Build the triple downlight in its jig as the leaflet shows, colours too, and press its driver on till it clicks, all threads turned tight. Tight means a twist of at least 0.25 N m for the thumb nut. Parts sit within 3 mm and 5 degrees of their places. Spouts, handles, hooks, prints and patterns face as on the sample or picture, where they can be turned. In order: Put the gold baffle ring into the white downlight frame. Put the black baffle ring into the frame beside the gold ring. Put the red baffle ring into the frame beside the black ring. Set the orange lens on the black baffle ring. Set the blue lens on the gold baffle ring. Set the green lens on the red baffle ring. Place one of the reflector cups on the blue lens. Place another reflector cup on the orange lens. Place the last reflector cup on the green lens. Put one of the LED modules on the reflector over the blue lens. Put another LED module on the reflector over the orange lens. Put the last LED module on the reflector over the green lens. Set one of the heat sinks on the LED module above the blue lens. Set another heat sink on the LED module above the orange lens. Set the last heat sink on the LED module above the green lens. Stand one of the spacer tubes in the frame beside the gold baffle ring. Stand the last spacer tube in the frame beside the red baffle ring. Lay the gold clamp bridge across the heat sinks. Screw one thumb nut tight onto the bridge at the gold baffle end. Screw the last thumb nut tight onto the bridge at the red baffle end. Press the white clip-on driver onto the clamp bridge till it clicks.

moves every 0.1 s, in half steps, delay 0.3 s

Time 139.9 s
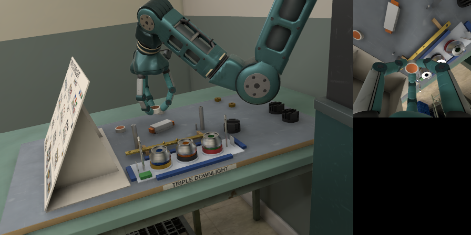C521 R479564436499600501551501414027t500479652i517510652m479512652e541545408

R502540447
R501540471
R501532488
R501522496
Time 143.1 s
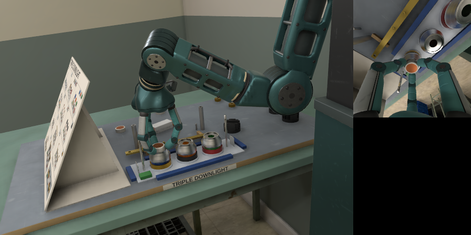C521 R481579415499600500551501414033t500475653i520511653m476514652e551549401

R497428505
R480438534500500498500
R461456567
R449478586
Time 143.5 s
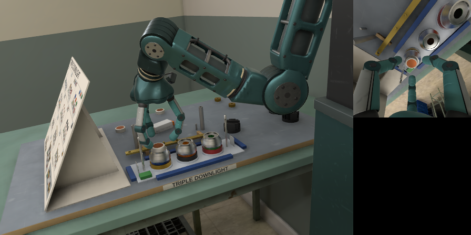C521 R481570415498600500551501414056t500464653i531518653m468518652e546547401

R445494594
R442502595
R444504596
R444506596
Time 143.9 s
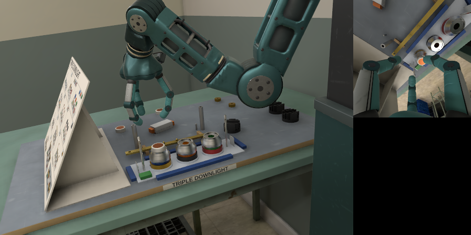C521 R473562429499600500551500414057t500464653i532518653m468518652e534542408

R445510594
R443514593
R443520593
R445528592500500500500
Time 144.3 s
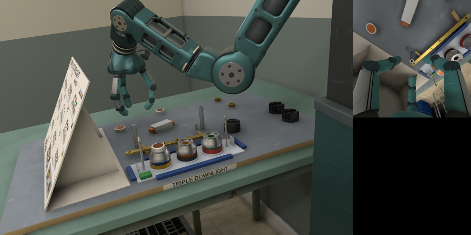C521 R461563449500600500551500414057t500464653i532518653m468518652e524536418

R449536586
R457542568
R468546550
R481544528
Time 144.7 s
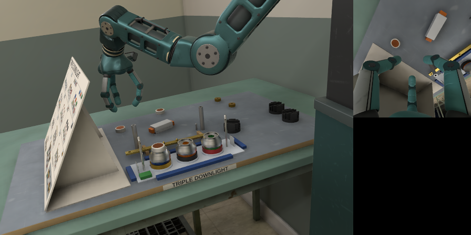C521 R450568469501600499551499414057t500464653i532518653m468518652e515525428

R491536512
R497524503
R498512501
hold
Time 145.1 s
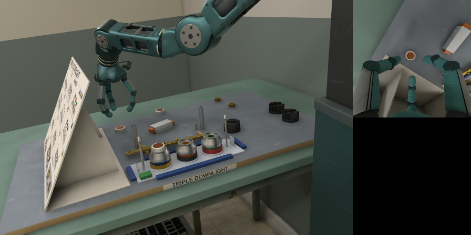C521 R444577478501600499551499414057t500464653i532518653m468518652e511518433

hold
hold
R500518498502498500500t500505500i495497500m504498500
R500538498
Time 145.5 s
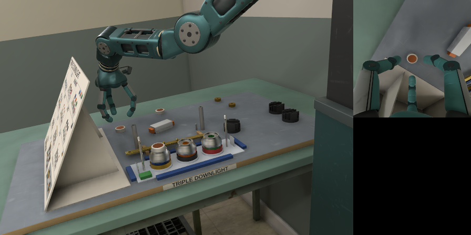C521 R443579479500600499551499414057t500464653i532518653m468518652e511518433

R500548498t500505500m504498500
R500544500t500505500i495497500m504498500
R500534500t500505500i495497500m504498500
R500522500t500505500m504498500
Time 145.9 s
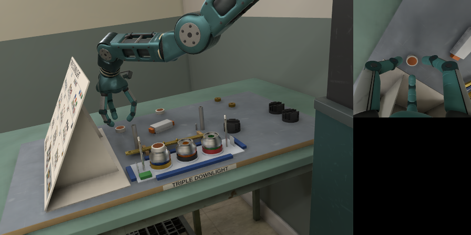C521 R444585478500600500552500415048t500468653i528516653m471516652e511518433

Rt500505500i495497500m504498500
Rt500505500i495497500m504498500
Rt500505500i495497500m504498500
Rt500505500i495497500m504498500
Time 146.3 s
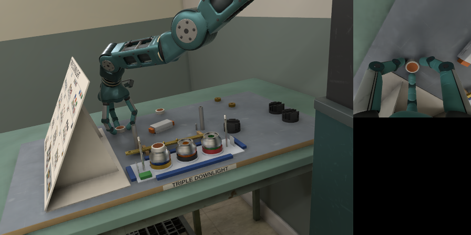C521 R443590478500600500552500415037t500474653i523513653m476514652e509516434

Rt500505500i495497500m504498500
Rt500503499i495497498m503498499
Rt500507497i490494495m509495496
Rt500511494i486492491m514492493
Ri486492492
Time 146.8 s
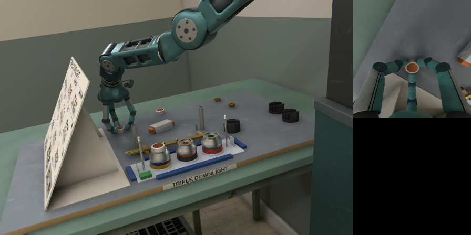C521 R443590478500600500552500415029t500478653i519511653m478512653e509516434

hold
R500498500
R502482499
R502464499
R509448490
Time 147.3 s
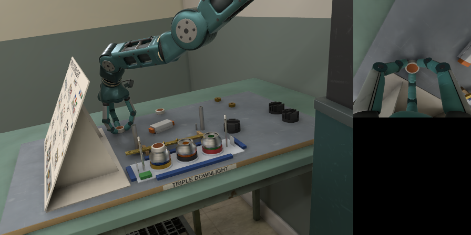C521 R443590478500600500552500415027t500480652i518510652m479512652e509516434

R519438480
R539438458500502500500
R555444441
R566460429499504498500
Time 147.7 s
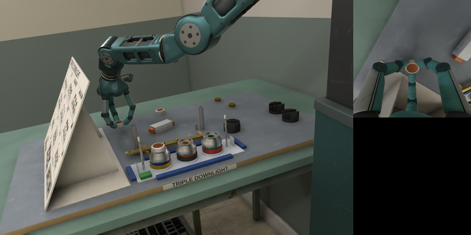C521 R445582477500600501552501415027t500480652i518510652m479512652e514522431

R569472426499506498500
R572484423499506498500
R572492423500508498500
R572498423500510498500
